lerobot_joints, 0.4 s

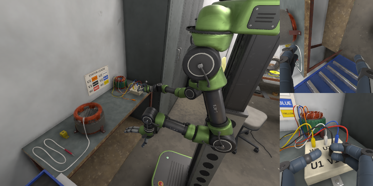R joints 28 -9 86 83 -43 -1, 576 -391 873, 89 -41 -22, -39 -91 12, 18, tips 0 -19 129, 12 17 130, -12 17 131. L joints 0 -32 129 0 -98 0, 350 220 869, 64 0 -77, -77 0 -64, 126, tips 0 75 145, 12 -74 147, -12 -74 147. Torso joints 676. Base. Camera 101 746 1578, 32 -78 -53, -92 -38 0
{"right_j1.pos": 27.9, "right_j2.pos": -8.9, "right_j3.pos": 86.2, "right_j4.pos": 83.1, "right_j5.pos": -42.9, "right_j6.pos": -0.8, "right_grip.pos": 14, "right_thumb_x.pos": 0.0, "right_thumb_y.pos": -18.6, "right_thumb_z.pos": 129.4, "right_index_x.pos": 11.5, "right_index_y.pos": 16.7, "right_index_z.pos": 130.4, "right_middle_x.pos": -11.5, "right_middle_y.pos": 16.6, "right_middle_z.pos": 130.7, "left_j1.pos": -0.2, "left_j2.pos": -31.5, "left_j3.pos": 129.1, "left_j4.pos": 0.0, "left_j5.pos": -97.7, "left_j6.pos": 0.3, "left_grip.pos": 100, "left_thumb_x.pos": 0.0, "left_thumb_y.pos": 75.2, "left_thumb_z.pos": 145.4, "left_index_x.pos": 11.5, "left_index_y.pos": -74.1, "left_index_z.pos": 146.5, "left_middle_x.pos": -11.5, "left_middle_y.pos": -74.1, "left_middle_z.pos": 146.5, "t1.pos": 675.7, "forward.pos": 0.0, "left.pos": 0.0, "turn_left.pos": 0.0}

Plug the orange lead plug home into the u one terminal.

{"right_j1.pos": 23.3, "right_j2.pos": -10.4, "right_j3.pos": 101.4, "right_j4.pos": 52.6, "right_j5.pos": -55.2, "right_j6.pos": 39.9, "right_grip.pos": 14, "right_thumb_x.pos": 0.0, "right_thumb_y.pos": -18.3, "right_thumb_z.pos": 129.3, "right_index_x.pos": 11.5, "right_index_y.pos": 16.3, "right_index_z.pos": 130.4, "right_middle_x.pos": -11.5, "right_middle_y.pos": 16.5, "right_middle_z.pos": 130.7, "left_j1.pos": -0.2, "left_j2.pos": -31.5, "left_j3.pos": 129.1, "left_j4.pos": 0.0, "left_j5.pos": -97.7, "left_j6.pos": 0.3, "left_grip.pos": 100, "left_thumb_x.pos": 0.0, "left_thumb_y.pos": 75.2, "left_thumb_z.pos": 145.4, "left_index_x.pos": 11.5, "left_index_y.pos": -74.1, "left_index_z.pos": 146.5, "left_middle_x.pos": -11.5, "left_middle_y.pos": -74.1, "left_middle_z.pos": 146.5, "t1.pos": 675.7, "forward.pos": -0.1, "left.pos": 0.2, "turn_left.pos": 0.0}
